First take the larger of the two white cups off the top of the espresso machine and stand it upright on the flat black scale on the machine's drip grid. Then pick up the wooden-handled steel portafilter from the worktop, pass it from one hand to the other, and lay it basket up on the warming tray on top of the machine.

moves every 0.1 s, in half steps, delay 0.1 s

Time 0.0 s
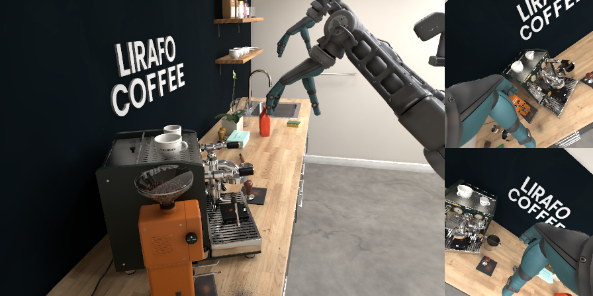C523 R570540572500600500404500528096t515488623i521606624m504606625r487607622e660548589 L547562455500600500596500472096t515512623i521394624m504394625r487393622e612567387

hold
R500494500 L500494500
R500480500e499482498 L500480500e500482500
R500464500e500464500 L500462500e500464500
R500452500e500452500 L500452500e500452500
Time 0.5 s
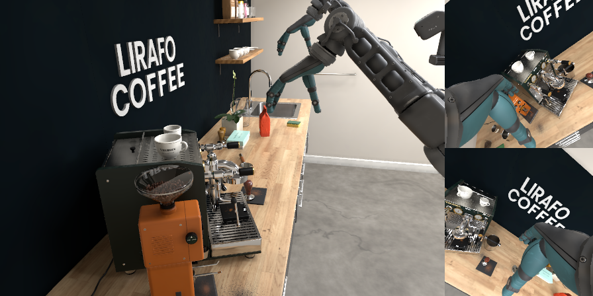C523 R570537572500600500404500528096t515488623i521606624m504606625r487607622e660547588 L547559455500600500596500472096t515512623i521394624m504394625r487393622e612566387

R500452500e499454498 L500454500e501454502
R500458500e501458502 L500460500e500458500
R500474500e502468508 L500472500e501468497
L500490500
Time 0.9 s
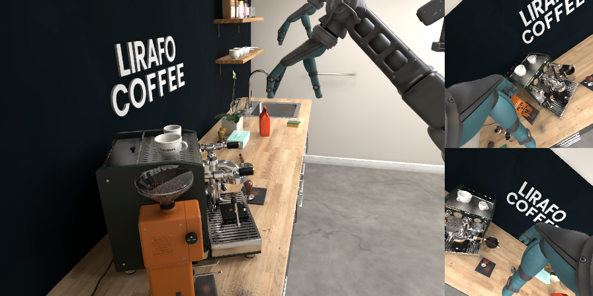C523 R570528572500600500404500528096t515488623i521606624m504606625r487607622e660537588 L547550455500600500596500472096t515512623i521394624m504394625r487393622e612556387

hold
hold
hold
hold
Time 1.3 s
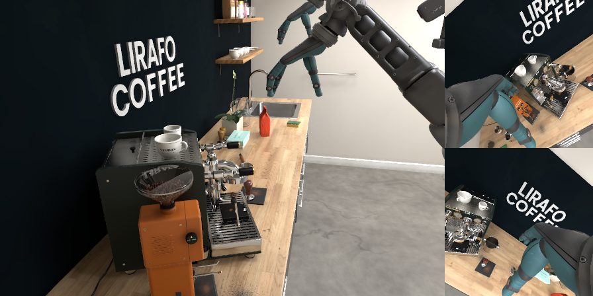C523 R570527572500600500404500528096t515488623i521606624m504606625r487607622e660536589 L547550455500600500596500472096t515512623i521394624m504394625r487393622e612554387

B502500502
B509500511
B520500524
B533499538
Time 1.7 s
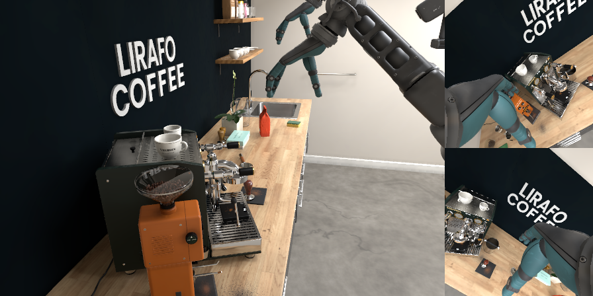C523 R567527570500600500404500526096t515488623i521606624m504606625r487607622e658536589 L546550453501600500597500474096t515512623i521394624m504394625r487393622e612554386

B544498550
B553497561
B560494569
B565490575
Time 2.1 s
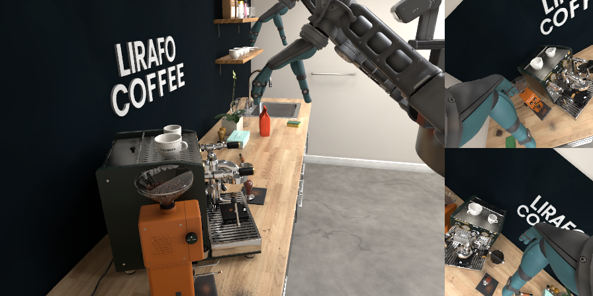C523 R537527554500600500401500512096t515488623i521606624m504606625r487607622e629536586 L534549435500600500599500489096t515512623i521394624m504394625r487393622e610554380

B568487578
B567483578
B563479576
B558478571
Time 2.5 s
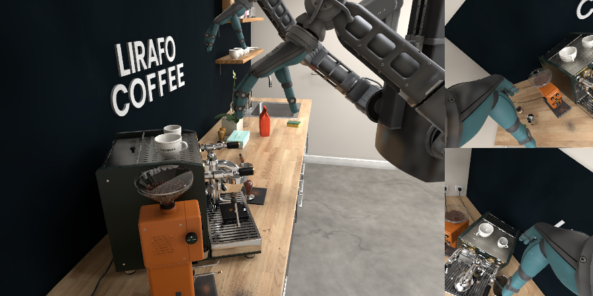C523 R495527525500600500401500487096t515488623i521606624m504606625r487607622e571536577 L522549409500600501599500514096t515512623i521394624m504394625r487393622e610554373

R500500500 B551478564
B542479555
B532482544
B522486531
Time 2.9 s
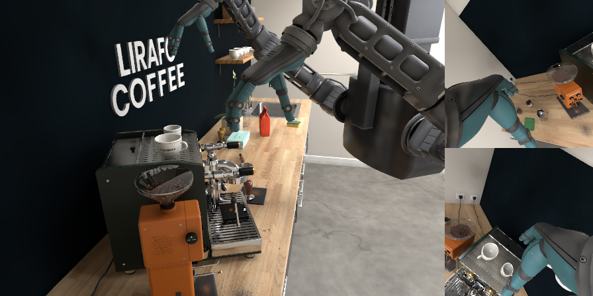C523 R473527505500600500404500471096t515488623i521606624m504606625r487607622e540535568 L519549394500600501596500530096t515512623i521394624m504394625r487393622e611554373

B511492517
hold
hold
hold
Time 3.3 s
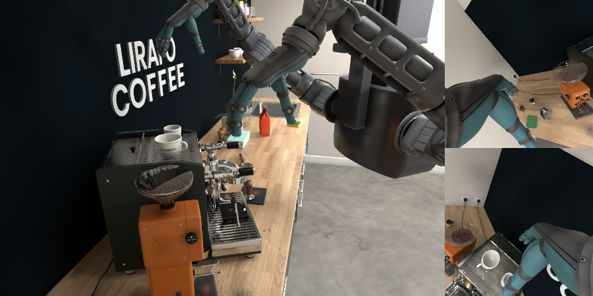C523 R470527501500600500405500468096t515488623i521606624m504606625r487607622e535536566 L519549391500600501595500533096t515512623i521394624m504394625r487393622e612554373

hold
hold
hold
R508512521t500511501i500489501m500488500r500488500 L485506511501500502500
R514524544 L468512526501500506500
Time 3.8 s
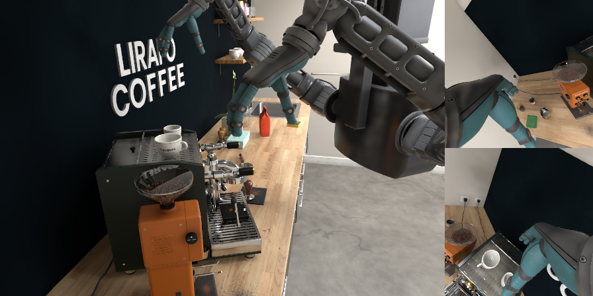C523 R470527501500600500405500468096t515488623i521606624m504606625r487607622e535536566 L519549392500600501595500532096t515512623i521394624m504394625r487393622e612554373

R522538569500502500500t500513501i500487501m500488500r500489500 L450520544502498508500
R529548584500504500500t500512500i500489500m500488500r500489500 L437526554505498511500
R534562604500508500500t500512500i500488500m500488500r500488500 L426534568508500512500
R537570615499510498500t500512500i500490500m500488500r500488500 L421538577509500514500e454508524
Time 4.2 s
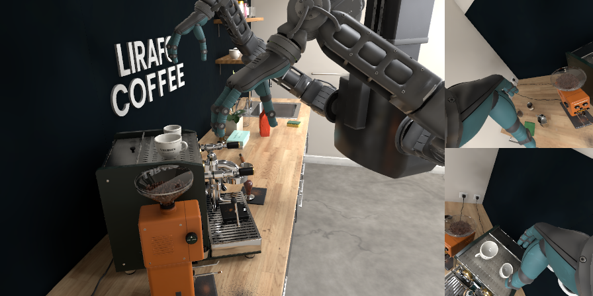C523 R475536516499600500405499470069t515504625i521588626m504589625r488590622e535545589 L508554401494600503594505533096t515512623i521394624m504394625r487393622e604556377

R539574619501512497500t500511500i500490500m500489500r500489500 L422538583511500515500e455508526
R539574614501514497500t500510499i500495499m500497499r500495500 L428540585514500515500e456516523
R539576614501518497500t500501500i500496500m500496500r500496500 L431542588518500516500e456520523
R538580617501520497500t500502500i500497500m500498500 L435542593521500517500e458522524
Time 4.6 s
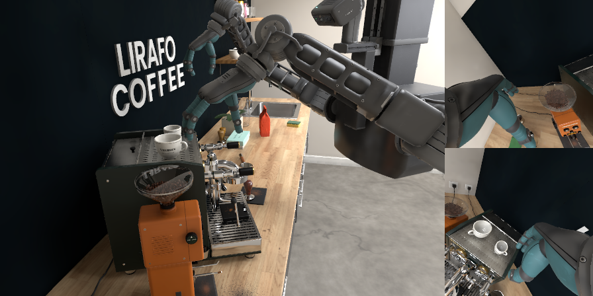C523 R482549537500600500403500478047t515516624i521578626m504578625r488579622e541555608 L493561416485598510593510534096t515512623i521394624m504394625r487393622e596557381

R538580617500524500500t501517497i500488498m500492499 L439542595523500516500e459524526
R537580615500526500500t500501500i500499500m500499500 L444542597527500516500
R538580613499528498500 L447542598531500514500
R538582613501528497500 L450542599535498514500
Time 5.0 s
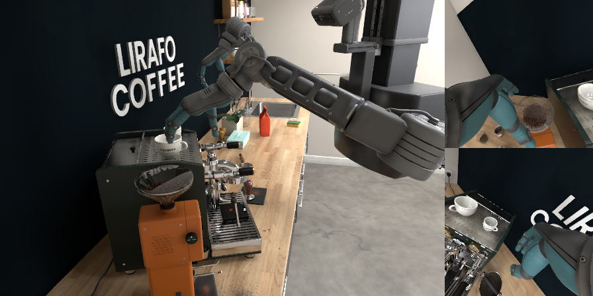C523 R490565561499600500400499494030t516527623i521570624m504573625r488577622e555569626 L480569436475593526592515536096t515512623i521394624m504394625r487393622e587562386

R537582611502532499500 L453542602540498514500e464540526
R534584608502534499500i500501500 L459542601544496513500e466542527
R535586607500538500500 L466538591545494510500e470544525
R536590609499540498500 L472534580544494508500e474546524
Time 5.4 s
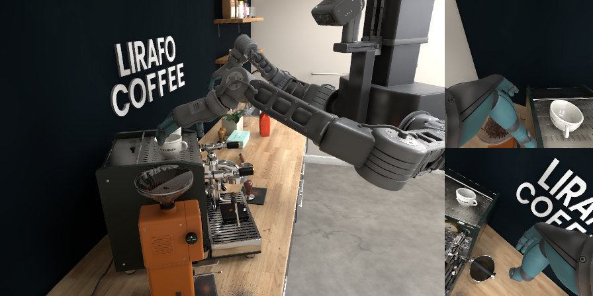C523 R497582584500600500401500516043t515518624i521576625m504576625r488577622e574583638 L470577458466580549590513541096t515512623i521394624m504394625r487393622e579570392

R535590607499544498500 L477526564538494506500
R534590604500546500500e591548505 L483522548533494504500
R534590604502548499500e586542499 L487514533526494503500
R534594604502552499500e580532495 L492512521519496502500
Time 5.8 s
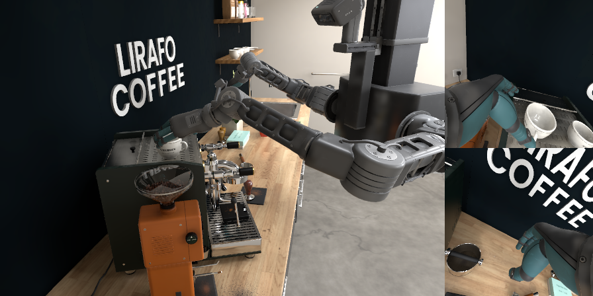C523 R504601607500600500411500545044t515518624i521576625m504576625r488577622e594594641 L465583473460562567588504548096t515512623i521394624m504394625r487393622e575579396

R533596602500558500500e574520493 L496504511511498499500
R533600602500562500500e558512492 L497504504
R531598598500564500500e543506493
R530598596502568499500e527502496
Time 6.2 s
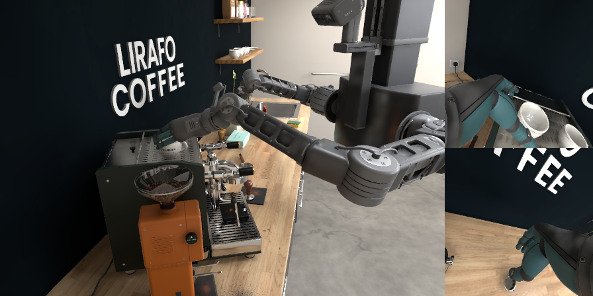C523 R512623631500600500440501580044t515518624i521576625m504576625r488577622e612599640 L464584476459556572587499550096t515512623i521394624m504394625r487393622e574582398

R530600592502574499500e508504498
R529604590499578498500e490496502
R526600583500580500500e475480508
R523594576502580499500e458476509
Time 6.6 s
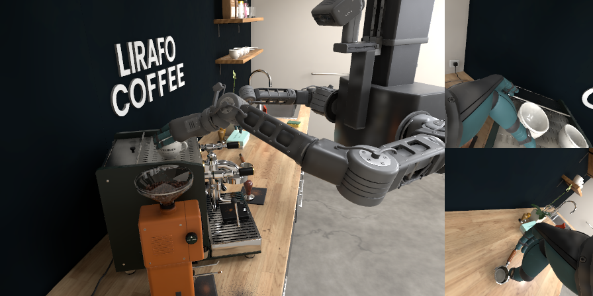C523 R517641648501600499482501598044t515518624i521576625m504576625r488577622e612599640 L464584476459556572587500550096t515512623i521394624m504394625r487393622e574582398

R520586566502580499500e444476509
R519584558500580500500
R518578551500580500500e431482504
R515574546500580500500e419478501
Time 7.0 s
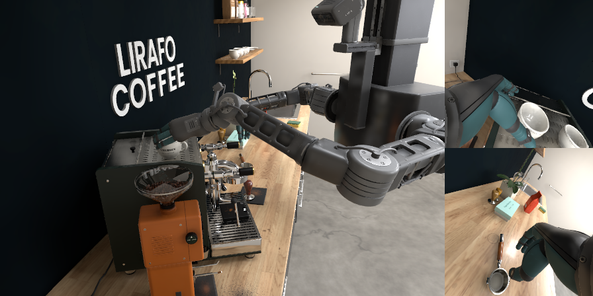C523 R522660662500600499538500593044t515518624i521576625m504576625r488577622e602595641 L464584476459556572587500550096t515512623i521394624m504394625r487393622e574582398

R510572540502582499500e412474496
R510568535502582499500e404474490
R508558527500574500500e409480486
R506548522500564500500e421486482
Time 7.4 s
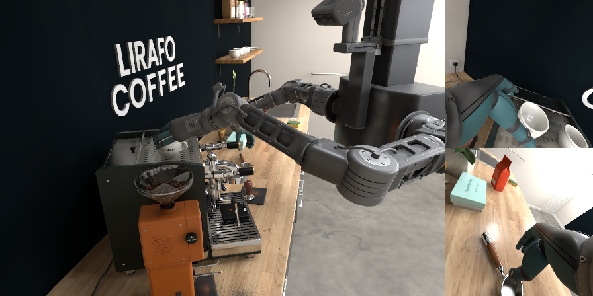C523 R525675671500600500582500557044t515518624i521576625m504576625r488577622e585590640 L464584476459556572587500550096t515512623i521394624m504394625r487393622e574582398

R504536514500550500500
R502528508500538500500
R500520504500530500500
R500514504500522500500
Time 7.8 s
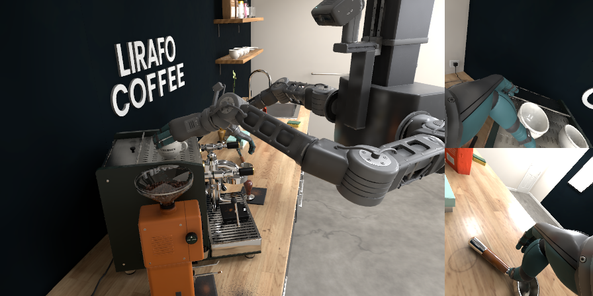C523 R526684674500600500598500522044t515518624i521576625m504576625r488577622e571589637 L464584476459556572587500550096t515512623i521394624m504394625r487393622e574582398

R499508503500512500500
hold
hold
hold
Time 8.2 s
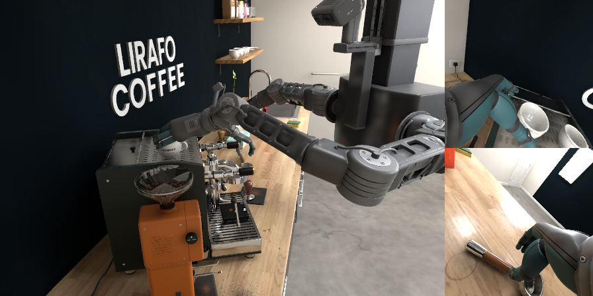C523 R526686674500600500599500512044t515518624i521576625m504576625r488577622e567590635 L464584476459556572587500550096t515512623i521394624m504394625r487393622e574582398

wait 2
R502500499
hold
R502500499
hold
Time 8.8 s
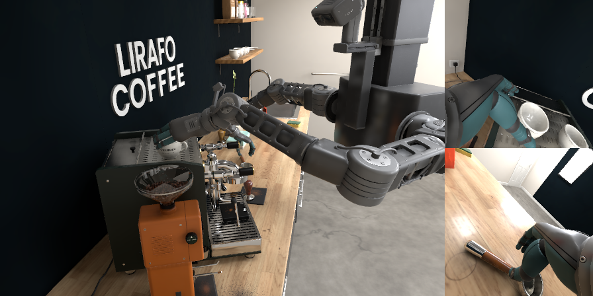C523 R526686674500600500599500512044t515518624i521576625m504576625r488577622e567589635 L464584476459556572587500550096t515512623i521394624m504394625r487393622e574582398

hold
L499504503
L495506509
L491514518
L485518525
L480526532
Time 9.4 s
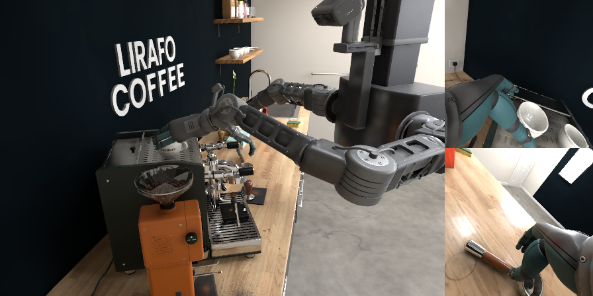C523 R526686674500600500599500512044t515518624i521576625m504576625r488577622e567589635 L462586478459556572587499550096t515512623i521394624m504394625r487393622e572583400

L475528536
L477530535
L480526532e485504529
L483520526
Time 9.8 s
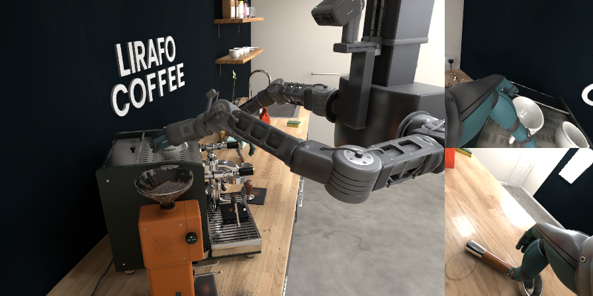C523 R526686674500600500599500512044t515518624i521576625m504576625r488577622e567589635 L458591484459556572587500550096t515512623i521394624m504394625r487393622e569585406

L487512519r500503500
L493510512t500495501i500503501m500502500
L496506506t500498501m500503500
Lt500493502i500505501m500504500
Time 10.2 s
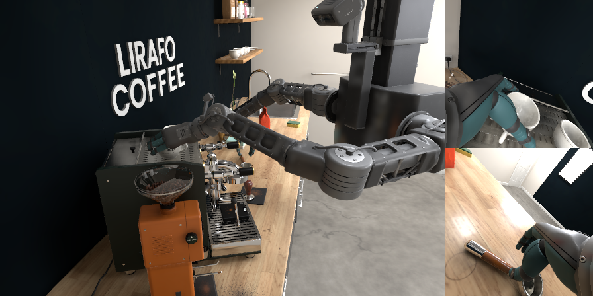C523 R526686674500600500599500512044t515518624i521576625m504576625r488577622e567589635 L455594489459556572587500550096t515510624i521396625m504395625r488396622e567585410

Lt500501500i500501500m500501500
Lt500498500i500505500m500505500r500505500
Lt499500500i500501500m500505500
Lt500499500m500505500r500505500
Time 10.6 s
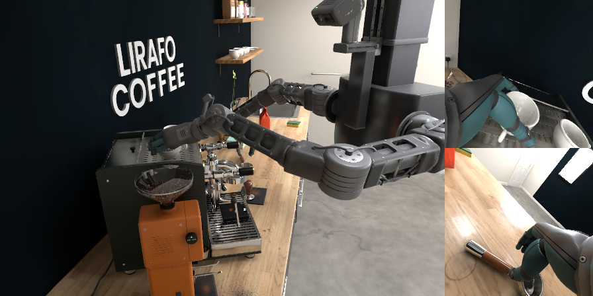C523 R526686674500600500599500512044t515518624i521576625m504576625r488577622e567589635 L455594489459556572587500550095t515509624i521399625m504398625r488397622e567585410

Li500498500m500505500r500505500
Lm500505500r500505500
Lm500505500r500505500
Lm500505500r500505500
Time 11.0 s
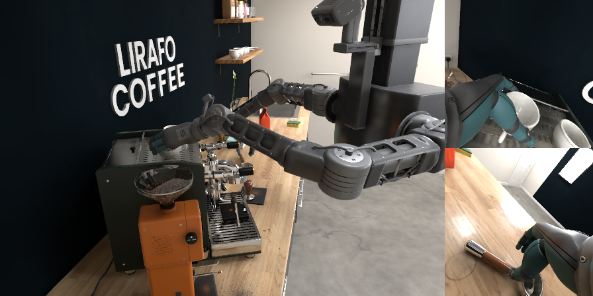C523 R526686674500600500599500512044t515518624i521576625m504576625r488577622e567589635 L455594489459556572587500550091t515508624i521399625m504405625r488404622e567585410

Lm500505500r500505500
Lt500498500i500502500m500501500r500501500
Lt500492502i500505501m500501500
Lt500485503i500507502m500502500r500499500
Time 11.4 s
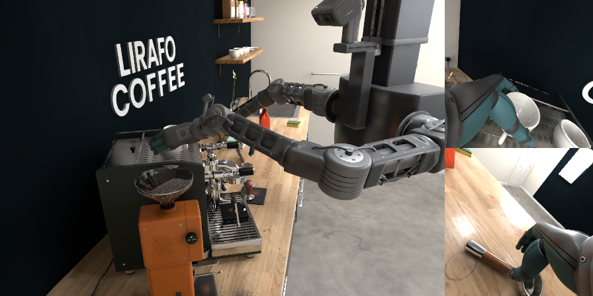C523 R526686674500600500599500512044t515518624i521576625m504576625r488577622e567589635 L455594489459556572587500550087t515506624i521401625m504408625r488409622e567585410

Lt500484503i500508502m500504500
Lt500487502m500506500
Li499509501
L500500500t500490501
L500492500
L502484499
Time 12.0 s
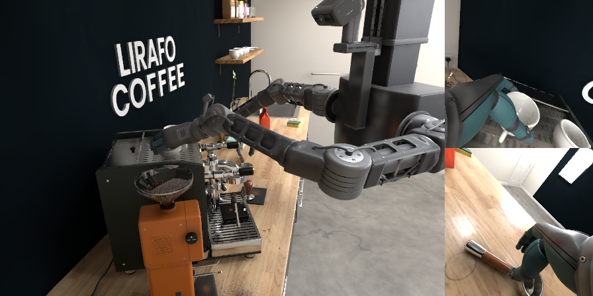C523 R526686674500600500599500512044t515518624i521576625m504576625r488577622e567589635 L455594489459556572587500550082t516502625i521403626m504407625r488408622e567585410

L503468496
L502458495
L502460495
L501472497t500490501m501508499r500502500
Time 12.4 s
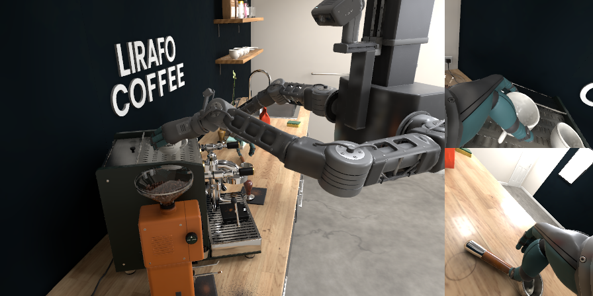C523 R526686674500600500599500512044t515518624i521576625m504576625r488577622e567589635 L456589488459556572587500550079t515501625i520405626m504408626r488408622e567583410

L501486497
hold
hold
hold
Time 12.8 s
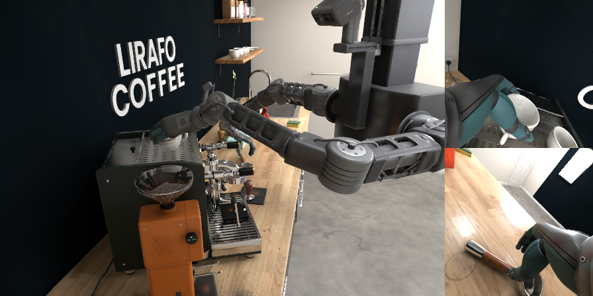C523 R526686674500600500599500512044t515518624i521576625m504576625r488577622e568589635 L456585488459556572587500550079t514501625i520405626m504408625r488410622e567582410

L508500503501498502500
L520500506e507498486
L542502513498496501500e508496480
L560500520498494501500e512498474
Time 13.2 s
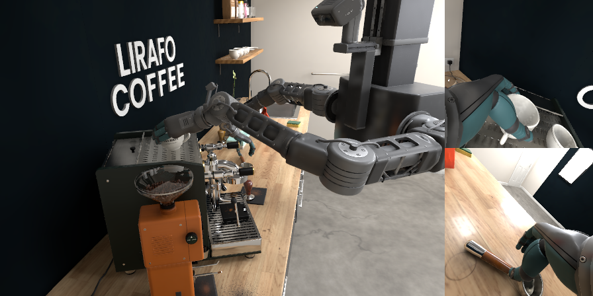C523 R526686674500600500599500512044t515518624i521576625m504576625r488577622e567589635 L460586489457556571586500551079t514501625i520405626m504408625r488410622e568582407

L582500528501492502500e515506471
L597502531502490504500e515506471
L608506535501490502500e513506476
L610506536501490502500e508502485
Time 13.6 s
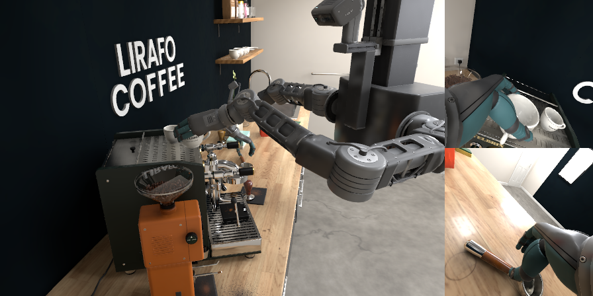C523 R526686674500600500599500512044t515518624i521576625m504576625r488577622e567590635 L476586494452555569583502556079t514501625i520405626m504408625r488410622e570583403

L610514536501490502500t502490501m500507500e504504494
L610522536499490503500e500500500
L607532538499490503500e494506510
R500500500 L604536537501490502500e488510517
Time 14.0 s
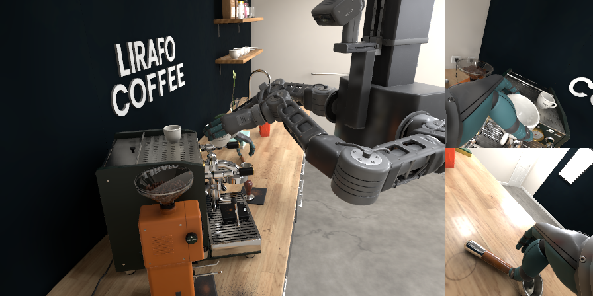C523 R526686674500600500599500512044t515518624i521576625m504576625r488577622e568590635 L501590502445553564578504563079t515501625i520405626m504409626r488410622e571584401

L604542537500490500500e485514529
L604546537500490500500e480514538
L600550539501490502500e477518549
L595552537499492503500e476524558
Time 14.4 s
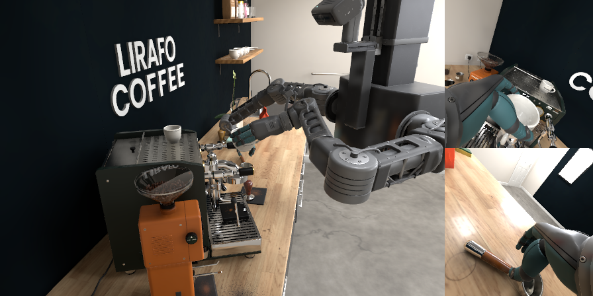C523 R526686674500600500599500512044t515518624i521576625m504576625r488577622e567589635 L519598509441552561573504568079t515501625i520405626m504409626r488410622e569586406

L583560531498492501500e478530557
L567572526500492500500
L546586518500494500500e496572537
L530598512500496500500e513608527
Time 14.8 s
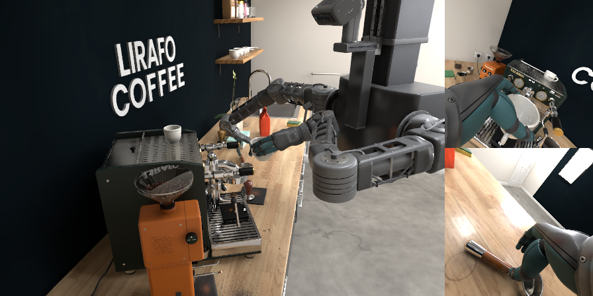C523 R526686674500600500599500512044t515518624i521576625m504576625r488577622e567589635 L535611514436552557569505572079t515501625i520405626m504409626r488410622e564592417

L514608507500496500500t500489501i501505501e530628512
L507614506500496500500e544628504
L501616502500496500500e556620498
L496612502e567612497
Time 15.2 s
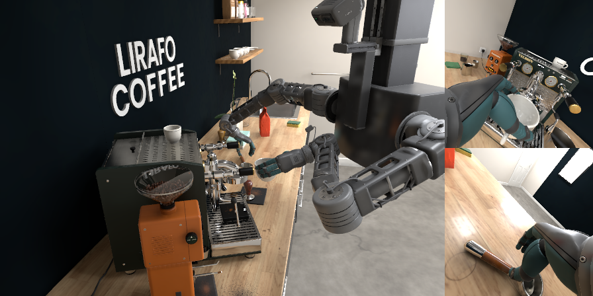C523 R526686674500600500599500512044t515518624i521576625m504576625r488577622e568589635 L538637516434551555567505574079t515501625i521405626m504409626r488410622e573622420

L485602501498498501500e573602494
L471588500498498501500e572588497
L454568497e562568499
L443550496e550550503
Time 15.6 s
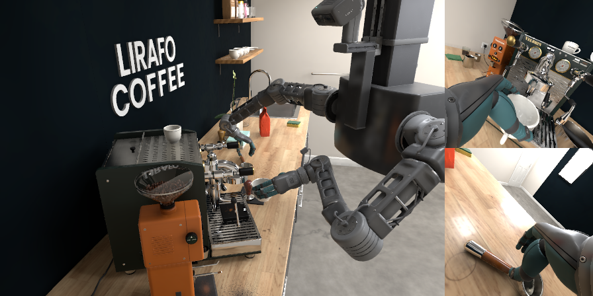C523 R526686674500600500599500512044t515518624i521576625m504576625r488577622e568589635 L534654516434552554566506575079t515501625i521405626m504409626r488410622e584637420

L430530493e531530505
L425516491e507506506
L425506491e488490503
L428502492e480484505
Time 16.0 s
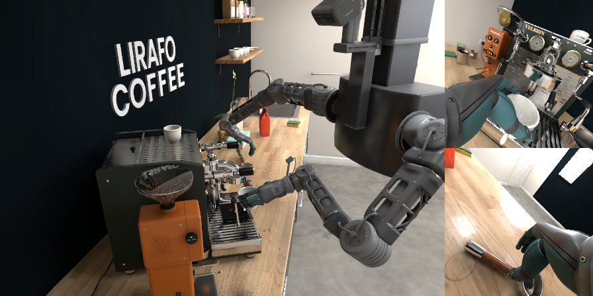C523 R526686674500600500599500512044t515518624i521576625m504576625r488577622e568589635 L520660515434552554566506575079t515501625i521405626m504409626r488410622e590644420

L439504493e483488506
L453506494e487490506
L469508495e493494503
L481508498e495498504
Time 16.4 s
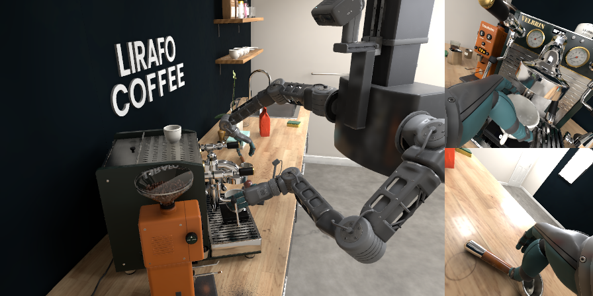C523 R526686674500600500599500512044t515518624i521576625m504576625r488577622e567589635 L508662513434552554566506575079t515501625i521405626m504409626r488410622e587641421

L491508500e497500504
L496508500
hold
hold
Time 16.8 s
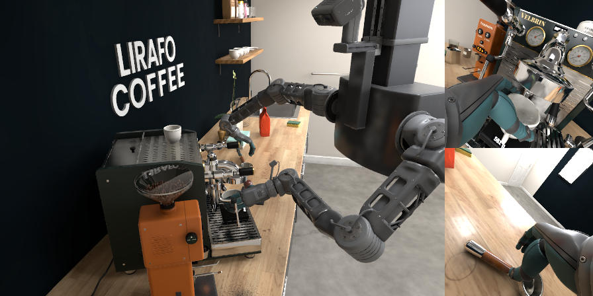C523 R526686674500600500599500512044t515518624i521576625m504576625r488577622e568589635 L506662513433551554566506575078t517501625i522406626m504409626r488410622e587641422

hold
Lt499495501i499502500m500503500
Lt499500500i499500500m500501500
Lt500502500i500498500m500498500r500498500
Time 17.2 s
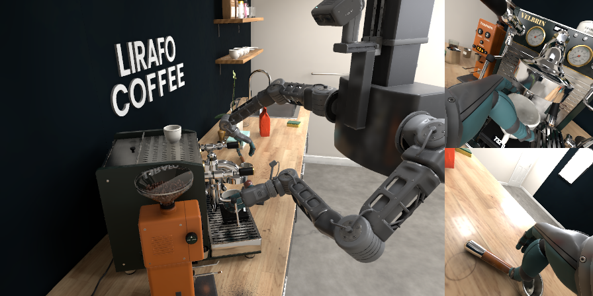C523 R526686674500600500599500512044t515518624i521576625m504576625r488577622e568589635 L506663513433551554566506575079t517502625i522406626m504409626r488410622e587641422

Lt500503500i500495500m500495500r500495500
Lt500507499i500492499m500485500r500484500
L500500500t499508498i500492498m500486500r500488500
Lt498507498i500493498r500491500
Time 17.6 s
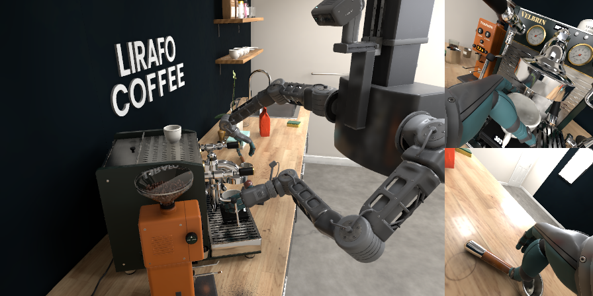C523 R526686674500600500599500512044t515518624i521576625m504576625r488577622e568589635 L506663513434551554566506575096t517510624i521398625m504397626r488397622e587641422

Li500496499r500496500
Lt499501500
hold
hold
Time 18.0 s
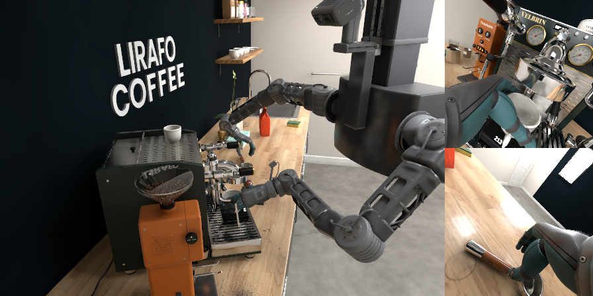C523 R526686674500600500599500512044t515518624i521576625m504576625r488577622e568589635 L506663513434551554566506575096t515513623i522394624m504394626r488393622e587641422

hold
L500498500
hold
L504496498
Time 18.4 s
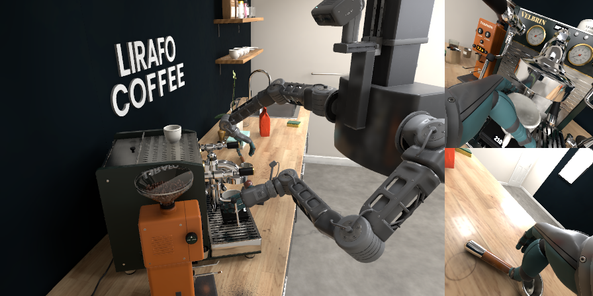C523 R526686674500600500599500512044t515518624i521576625m504576625r488577622e568589635 L506663513434551554566506575096t515513623i522394624m504394626r488393622e587641422

L506496495
L515494489
L524490480
L539486475
